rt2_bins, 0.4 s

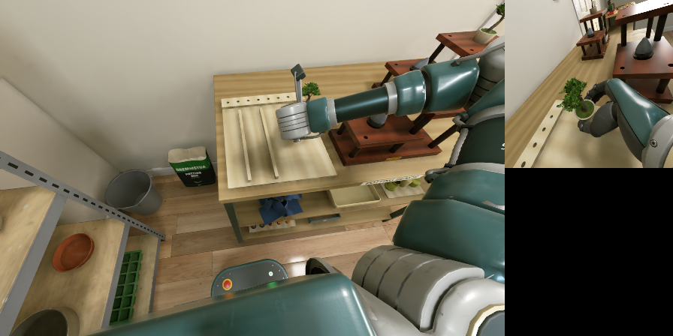R 551 -284 904, 79 -5 -61, -8 -100 -1, 39, tips 15 18 124, 23 73 125, 6 71 125, -10 43 56, -22 42 51. Base. Camera 120 -18 1303, 51 -11 -85, -20 -98 0

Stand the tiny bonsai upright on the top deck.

0 124 125 145 128 128 124 190 128 128 128 128 128 128 128 128 128 128 128 128 128 128 128 128 128 128
